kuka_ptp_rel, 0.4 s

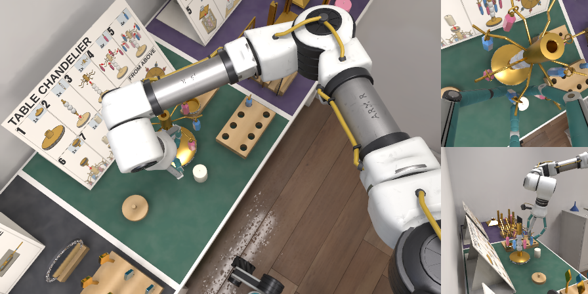R joints 73 48 -86 101 -117 94 20, 498 -249 160, 9 -29 -95, -83 -56 9, 28, tips 0 -20 199, 18 10 200, -18 11 199. Torso joints 496. Base. Camera 227 -51 1078, 19 -28 -94, -84 -54 -1

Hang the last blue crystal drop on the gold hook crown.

PTP_REL {A1 3.65, A2 2.61, A3 2.19, A4 2.52, A5 3.46, A6 3.89, A7 -1.71}
GRIP(29.4)
SET_thumb({thumb_x 0.0, thumb_y -0.9, thumb_z 1.0})
SET_index({index_x 1.3, index_y 0.3, index_z 0.0})
SET_middle({middle_x -0.5, middle_y 0.1, middle_z 0.9})
